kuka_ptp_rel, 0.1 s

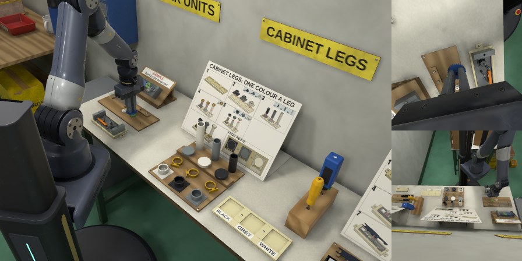R joints 18 32 107 0 41 109, 408 -113 84, -1 0 -100, -80 59 0, 11. Torso joints 502. Base. Camera -692 -472 877, 78 7 -62, 12 -99 4

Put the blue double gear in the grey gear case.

PTP_REL {A1 -3.11, A2 -0.77, A3 1.38, A4 -0.12, A5 -0.72, A6 3.39}
GRIP(0.0)
